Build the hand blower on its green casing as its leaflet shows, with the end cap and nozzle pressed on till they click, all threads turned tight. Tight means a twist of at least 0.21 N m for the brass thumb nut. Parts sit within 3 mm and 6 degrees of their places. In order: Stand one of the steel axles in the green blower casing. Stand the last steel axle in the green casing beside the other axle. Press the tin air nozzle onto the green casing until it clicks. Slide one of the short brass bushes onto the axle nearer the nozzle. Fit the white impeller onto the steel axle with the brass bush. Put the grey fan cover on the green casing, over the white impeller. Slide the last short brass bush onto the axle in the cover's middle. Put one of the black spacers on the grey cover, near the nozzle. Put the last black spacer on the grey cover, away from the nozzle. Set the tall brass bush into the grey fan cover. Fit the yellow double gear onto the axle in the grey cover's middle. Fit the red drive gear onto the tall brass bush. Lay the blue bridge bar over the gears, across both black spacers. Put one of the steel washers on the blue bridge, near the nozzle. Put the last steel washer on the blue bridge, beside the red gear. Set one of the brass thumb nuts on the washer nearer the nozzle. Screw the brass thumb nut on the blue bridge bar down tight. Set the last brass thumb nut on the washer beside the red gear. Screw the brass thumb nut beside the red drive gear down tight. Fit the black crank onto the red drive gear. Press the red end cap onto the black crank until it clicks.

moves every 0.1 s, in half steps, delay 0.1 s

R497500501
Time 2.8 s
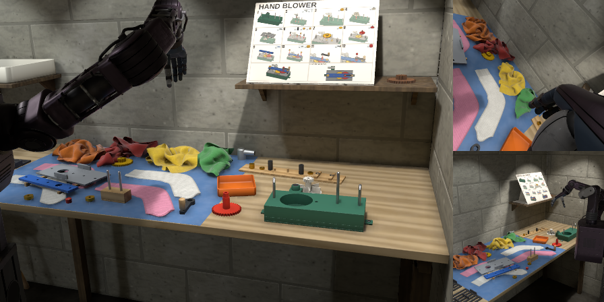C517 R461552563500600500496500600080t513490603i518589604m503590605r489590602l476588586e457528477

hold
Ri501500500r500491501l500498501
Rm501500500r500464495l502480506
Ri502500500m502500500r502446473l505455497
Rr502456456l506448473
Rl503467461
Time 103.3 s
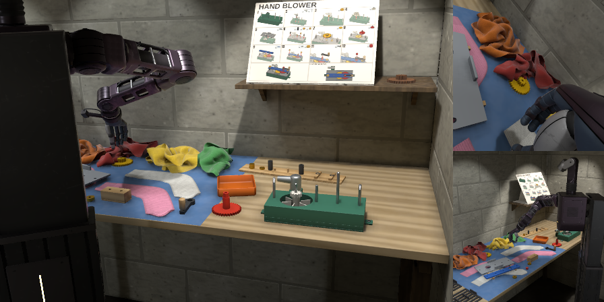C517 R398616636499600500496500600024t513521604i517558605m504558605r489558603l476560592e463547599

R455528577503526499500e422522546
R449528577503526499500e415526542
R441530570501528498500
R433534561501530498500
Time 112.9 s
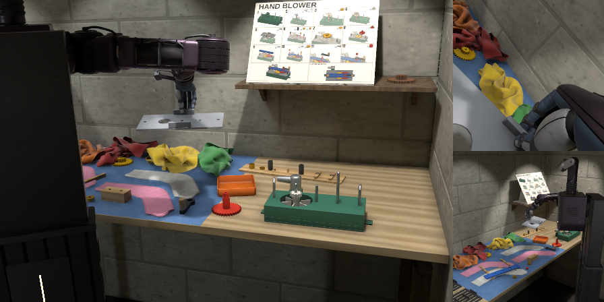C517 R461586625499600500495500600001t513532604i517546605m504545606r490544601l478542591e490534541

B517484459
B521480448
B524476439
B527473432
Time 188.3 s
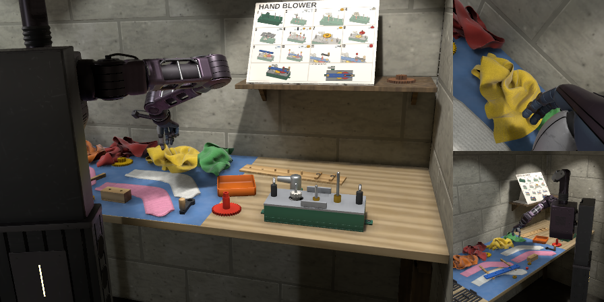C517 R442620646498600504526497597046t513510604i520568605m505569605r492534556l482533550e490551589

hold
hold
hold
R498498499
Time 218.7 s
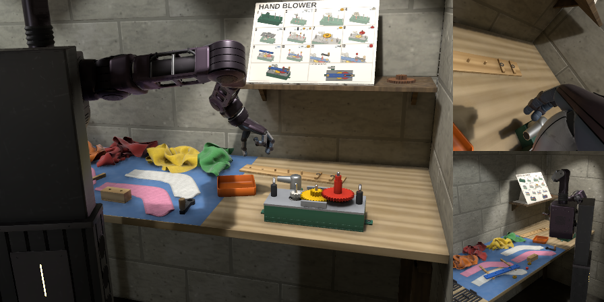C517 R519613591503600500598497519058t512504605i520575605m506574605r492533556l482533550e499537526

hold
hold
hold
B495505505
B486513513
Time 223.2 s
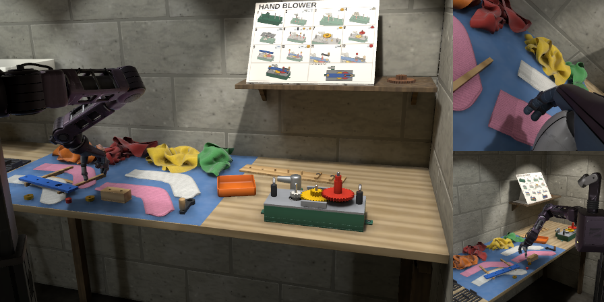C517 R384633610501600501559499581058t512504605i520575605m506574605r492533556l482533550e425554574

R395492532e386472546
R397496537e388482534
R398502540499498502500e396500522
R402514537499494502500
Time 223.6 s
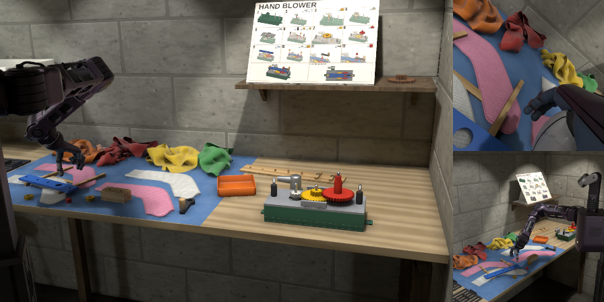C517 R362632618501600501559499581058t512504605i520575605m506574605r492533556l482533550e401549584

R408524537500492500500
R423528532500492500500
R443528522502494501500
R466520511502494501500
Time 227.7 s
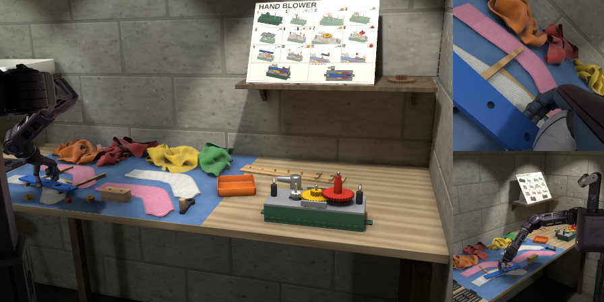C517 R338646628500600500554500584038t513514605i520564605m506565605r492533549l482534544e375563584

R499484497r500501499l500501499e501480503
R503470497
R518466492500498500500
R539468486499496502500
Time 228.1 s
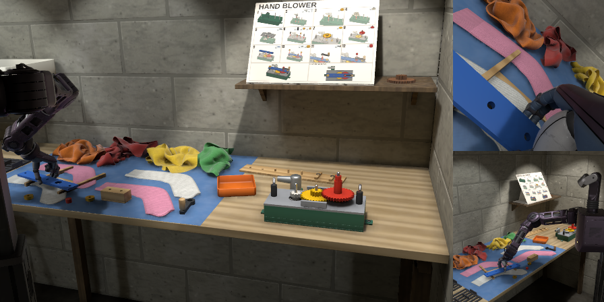C517 R339642628500600500553500584038t512514604i520564605m506565605r492534548l482535543e376560584

R560466481500492500500i498484497r499501499
R576464472500488500500
R581462463500482500500
R582462455500480500500e601456485
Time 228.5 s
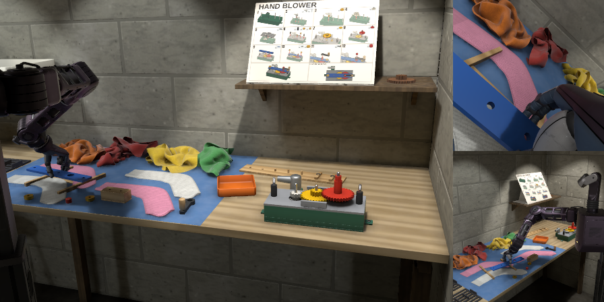C517 R353635623500600500547500588038t512514604i520565605m506565605r491535547l482535543e392552585

R578464449500480500500
R575466444500480500500
R574472442498482499500
R569476444498486499500e595498449
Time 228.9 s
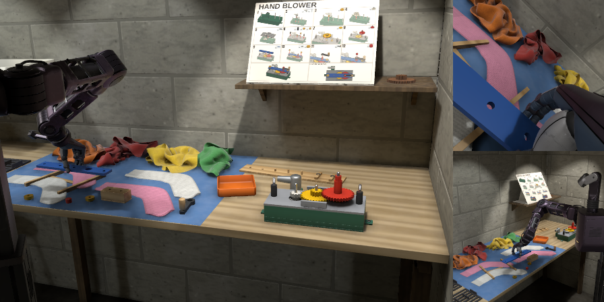C517 R370627612499600501533500594038t512514604i520565605m506565605r491535547l482535543e414544580

R556482456e579508452
R541486470501498498500e558508462
R520492486e531502479
R506498496e512504491
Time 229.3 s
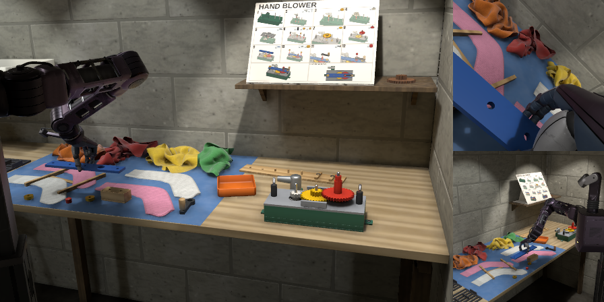C517 R381624604499600501528500596038t512514604i520565605m506565605r491535547l482535543e431545570

R498500499498500499500e503504497
Re505500498
hold
hold
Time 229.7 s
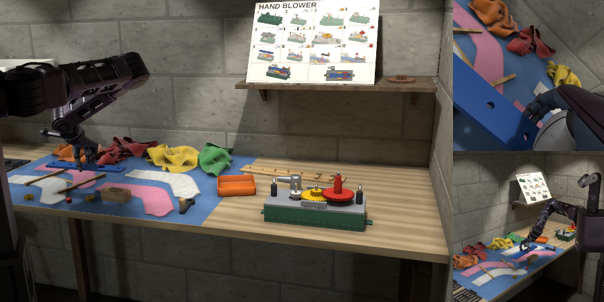C517 R381624604500600500528500596038t512514604i520565605m506565605r491535547l482535543e432545569

hold
B503496496
B509489488
R502500501t504530491m499484495r500501499 B516481479
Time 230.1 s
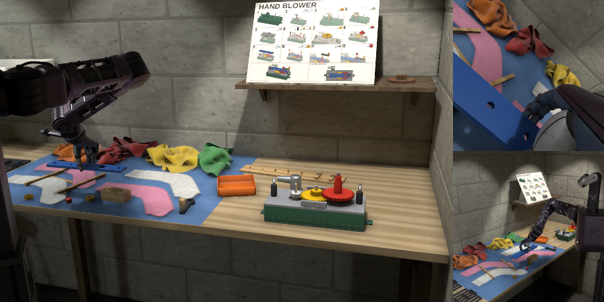C517 R383624604500600500529500596038t512514604i520565605m506565605r491535547l482535543e433545569

B522473472
B527466465
B531460458
B534456454
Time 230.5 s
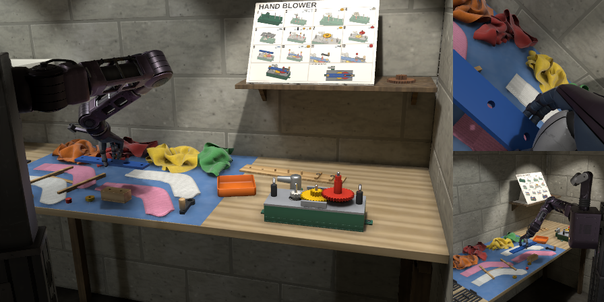C517 R404624615500600500538500593038t514514605i520565605m505564605r491536547l482535543e448545574

B537451450
B540448446
B541447444
B541447444
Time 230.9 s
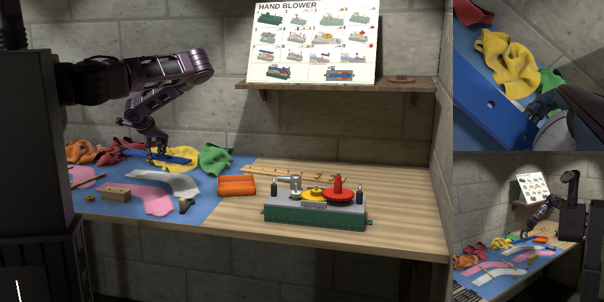C517 R441624627500600500552500585038t514514605i520565605m505564605r491536547l482535543e477545580

B540447446
Rt501530491 B538449448
B535454452
B532459456
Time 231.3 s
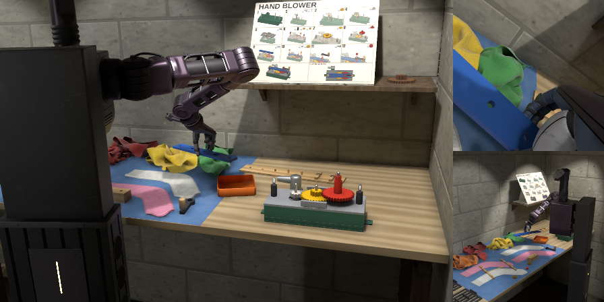C517 R481624634499600500565501576038t513514605i520565605m505564605r491536547l482535543e509545581

B528464462
B523471470
B518478477
B512486485
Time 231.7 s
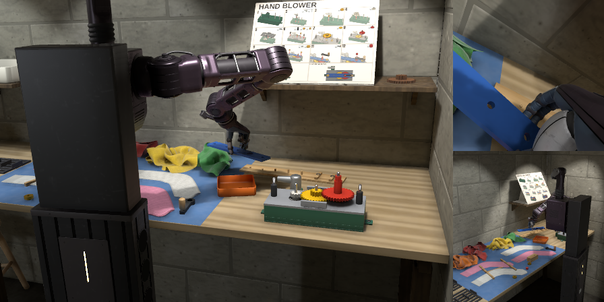C517 R507624634499600500573501568038t513514605i520564605m505564605r491536547l482535543e531545579

B505494493
hold
hold
hold
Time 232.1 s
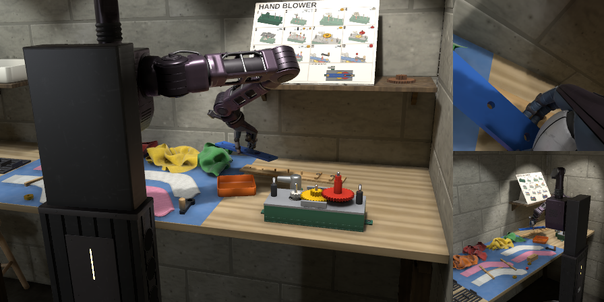C517 R511624634500600500574500567038t513514605i520564605m505564605r491536547l482535543e537545578

hold
hold
hold
hold
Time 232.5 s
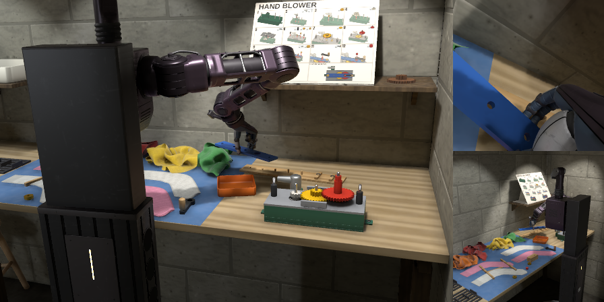C517 R512624634499600500574500567038t513514605i520564605m505564605r491536547l482535543e537545578

R510492478500494500500
R524488456500488500500e526514416
R541490434500482500500
R549494422500478500500
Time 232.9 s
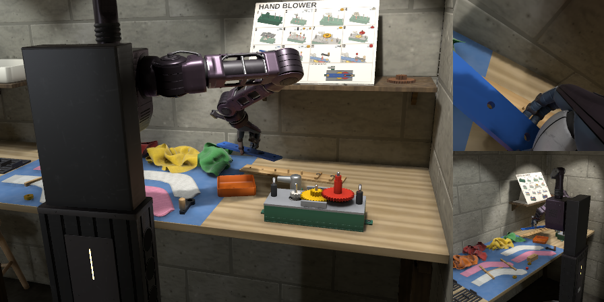C517 R515623628499600500570501571038t513514605i520564605m505564605r491536547l482535543e539546569

R548494420500476500500
R546494421500478500500e488520349
R546492421500478500500e474508359
R545490416501478498500e462494369
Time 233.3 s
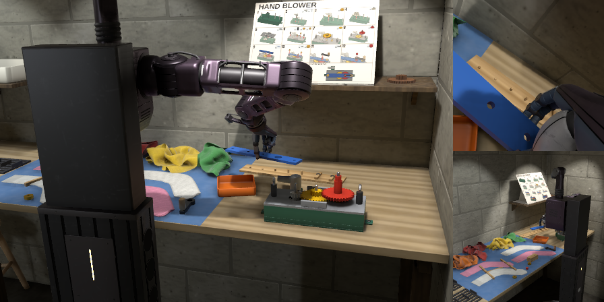C517 R526621610499600500557501582038t513514605i520564605m505564605r491536547l482535543e540551537

R546486413501480498500
R544480412500482500500
R543476411500482500500
R543474411498484499500
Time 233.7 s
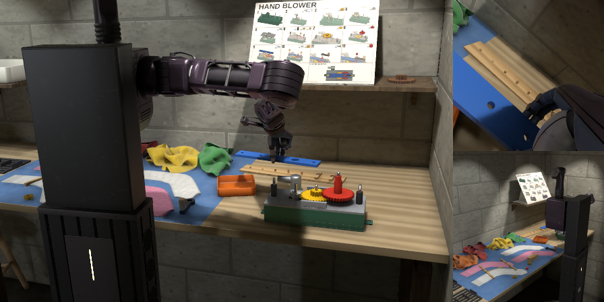C517 R537618591500600500544500590038t513514605i520564605m505564605r491536547l482535543e530548511

R541472415498486499500e457418459
R540472419499488502500e466406483
R536478430500492500500e476416502
R534482442e475464487
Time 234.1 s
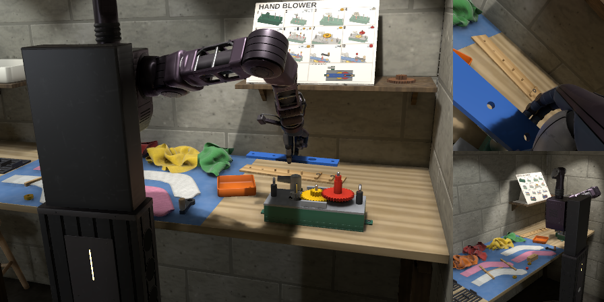C517 R546612572499600500535500594038t513514605i520564605m505564605r491536547l482535543e520530501

R533488444499498497500e466520458
R536500434500496500500e458558440
R538510431
R530518445500496500500
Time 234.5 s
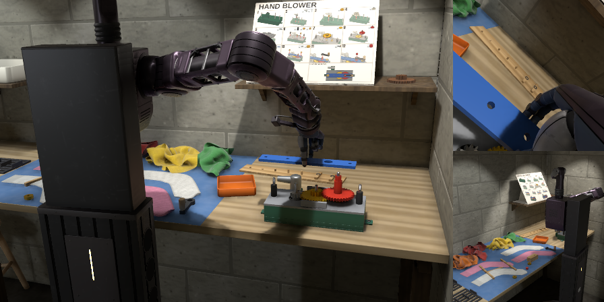C517 R554611558500600500533500594038t513514605i520564605m505564605r491536547l482535543e513531493

R519522466
R507512488498498499500
hold
hold
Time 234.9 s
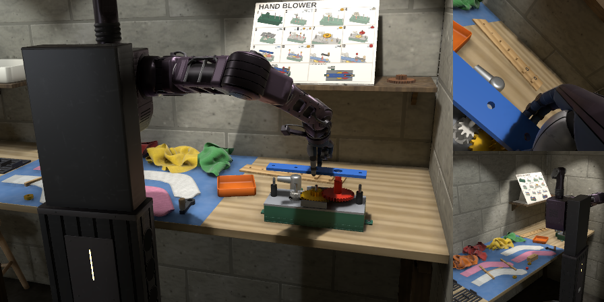C517 R558614551500600500531500595038t513514605i520564605m505564605r491536547l482535543e509540489

hold
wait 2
R498500506
hold
R498498506
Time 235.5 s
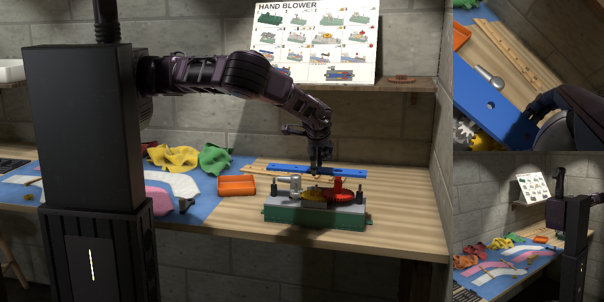C517 R558614551500600500531500595038t513514605i520564605m505564605r491536547l482535543e509540489

hold
hold
R497500501
R499506502
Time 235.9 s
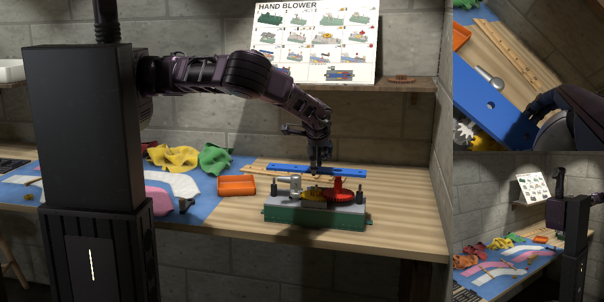C517 R558614552500600500531500595038t513514605i520564605m505564605r491536547l482535543e510540489

R501512503501498498500
R501514503t501530491i500484497
R499512504
R497506503
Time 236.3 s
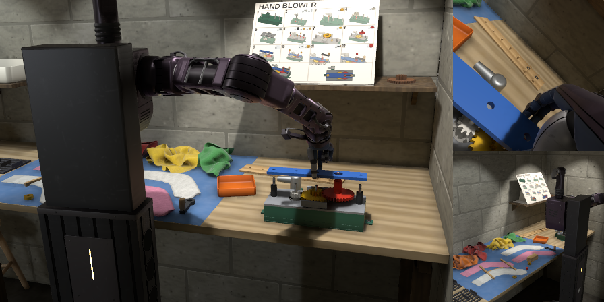C517 R558617552501600500530499595038t512514605i520564605m505564605r491536547l482535543e510542489

hold
Rt503530491i498486497
hold
R499502504500502500500
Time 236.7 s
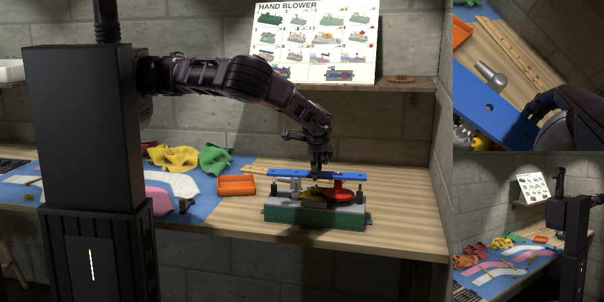C517 R558618552501600500530499595038t511514604i522564606m506565605r491536547l482535543e510542489

R499510504500506500500t505530491
R499520504499510502500
R499522504499508502500
R497518501500504500500
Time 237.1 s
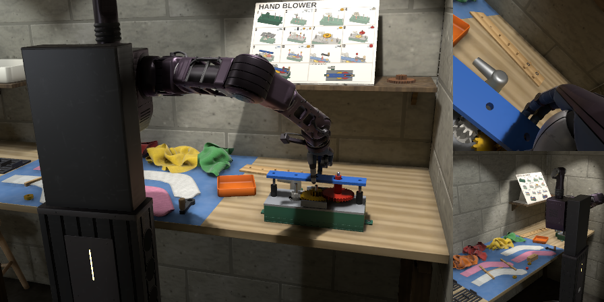C517 R558621552500600500535500594038t512514604i522564606m506564605r491536547l482535543e511542490

R497508501
R497502501
hold
hold
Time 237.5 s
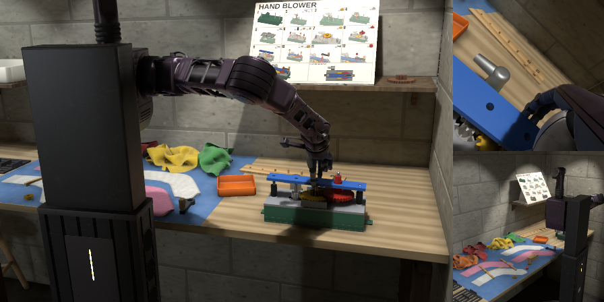C517 R558623552500600501536499593038t512514604i522564606m506565605r491536547l482535543e512543491

R497502503499500497500
R497508503498498493500
R497512501
R497512501t505530491m498484495
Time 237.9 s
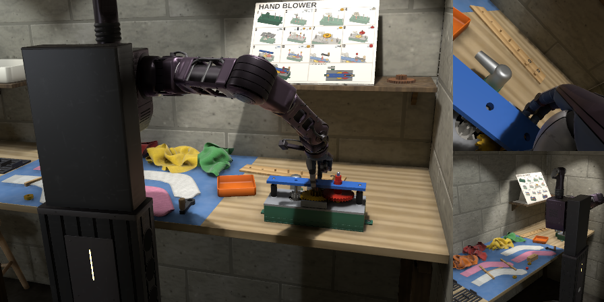C517 R558624552503600500535499594038t512514604i522564606m506564605r491536547l482535543e512543491

R499508504
hold
hold
R499504502501500504500
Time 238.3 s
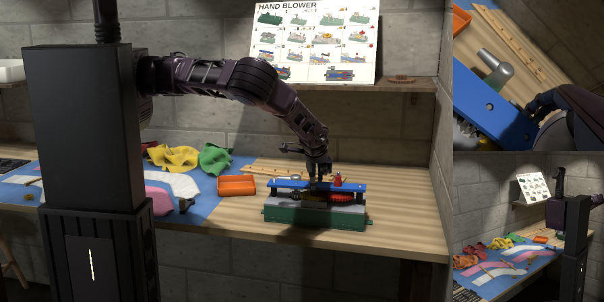C517 R558626552503600500535499594038t512513604i522564606m504564605r491536547l482535543e513544491

R499508502502498507500
hold
hold
hold
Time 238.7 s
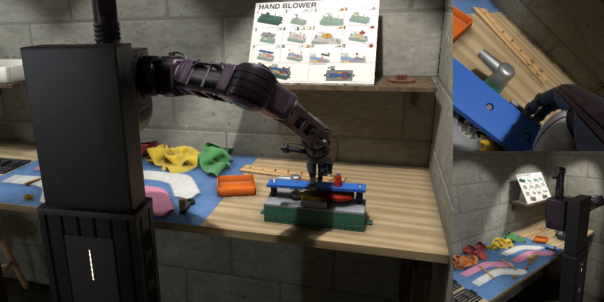C517 R558626552500600501534499594038t512513604i521564605m504564605r491536547l482535543e512547491

R499506502499500502500t503516497i499493499m500492498
Rt500501500i500501500m500500501
Rt500498500i500502500m500502500
Rt500497500i500504500m500504500
Rt500495500i500505500m500506500r500500501l500500501
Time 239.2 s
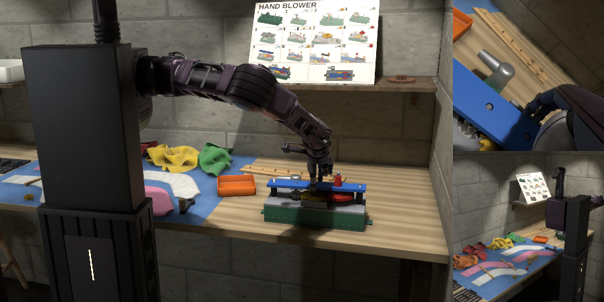C517 R558627552500600501534499594041t512511604i521565605m504565605r491536547l482535543e512547491

Rt500497500i499504500m501505500r500498505l501498502
Rt500499500i499502500m501501500r500499504l500498504
Rt501501500i499500500l500499503
Rt501502500r500500502l500500502
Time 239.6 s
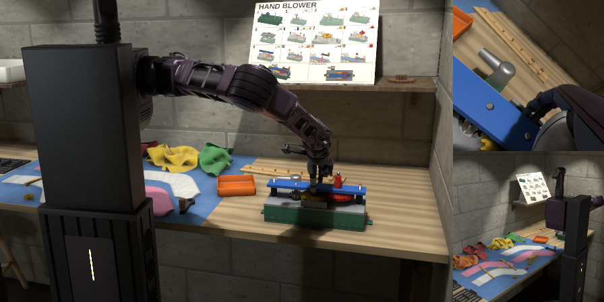C517 R558627552500600501534499594050t512508604i521570605m505571605r491534550l482533545e512547491

Rl500500501
Rt500501500r500500502l500500501
Rl500500501
Rr500500502l501500501
R497494501l501500501
R497484501r500500502l501500501
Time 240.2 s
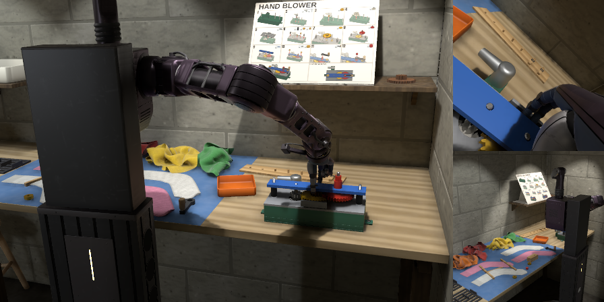C517 R558627552500600501534499594047t513509604i520569605m505569605r491534554l482533548e512547491

R497478503l500500501
R499478504l500500502
R499484502
hold
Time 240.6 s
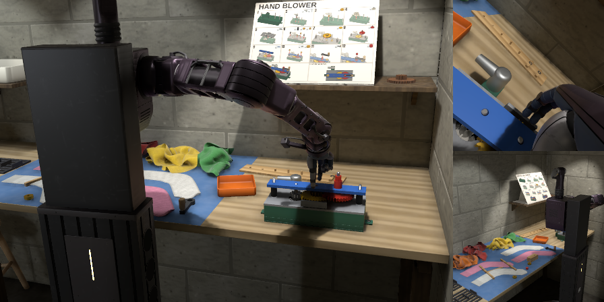C517 R558623552500600501534499594047t513509604i520569605m505569605r492534555l482533549e512545490

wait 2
Ri500501500m500499500
Rt500496501i498506501m500491498
Rt500489500i496513500m499478485
Rt500483499i495516499m499472469
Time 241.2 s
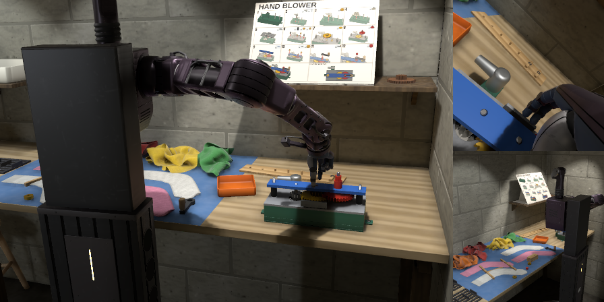C517 R558622552500600501534499594048t513508605i520571606m505567605r491534555l482533550e511544490

Rt500484498i495513497m500478466
Ri496507498m501489475
Rt500496499m501496489
Rm501498494
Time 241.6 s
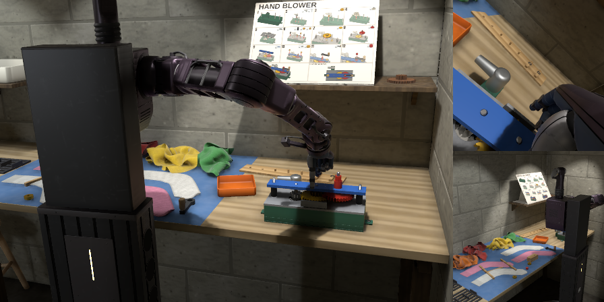C517 R558623552500600501534499594059t512490603i514587605m505538569r491534555l482533550e511544490

Rm500500496
hold
R500500517t501508500i500492500
R506500543498504499500t501514496i500488496
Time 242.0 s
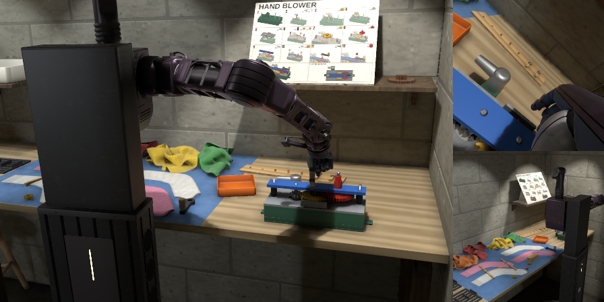C517 R558623552500600501534499594060t512490603i513589604m505536563r491534555l482533550e511544490

R513504571t500516489i500488493
R518510592500504500500t499513487i500488487
R522512604500506500500t500511491i500490491
R521516607t501511495i501490494
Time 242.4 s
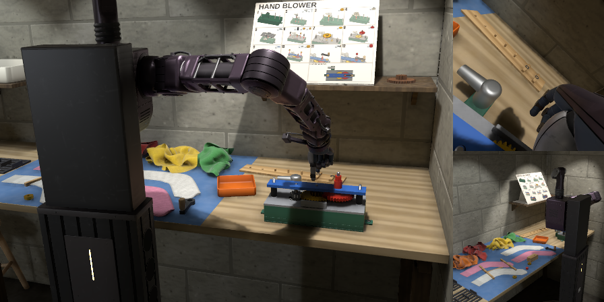C517 R561624565499600500536500593035t513507595i513573597m505537562r491534555l482533550e522540501

R519522607501504498500t501510499i501490499e561492609
R520524605501506498500t500504499i500499499l500500499e548518596
R520528605t501508498i501495498m500500498r500500498l500500498
R527526603501504498500t500499500i500497500m501500500r500499500l501500500
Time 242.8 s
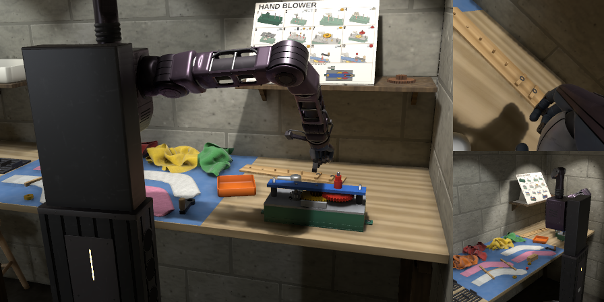C517 R566629588499600500539500592018t514518591i514561592m505537562r491534555l482533550e535540523

R525528602499506497500t500499500m500500501l500500501
R525528602499506497500t500498500i500499500m500500501r500500501l500500501
R523530602501506498500t500508498i501492497m500500498r500500499l500500499
R520532599501506498500t500502500i500497499m500500499r500501500l501500500
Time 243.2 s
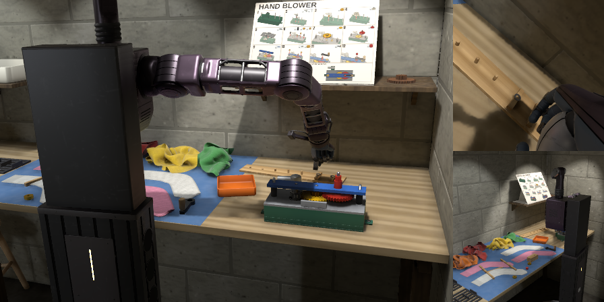C517 R572635610499600500542501591016t514519590i514559591m505537563r492534555l482533550e540552540

R516528586499506497500t500500501i500502501m500500501r500500501
R512520568r500500501l500500501
R507510541501502498500t500498501m500500501
R503504516
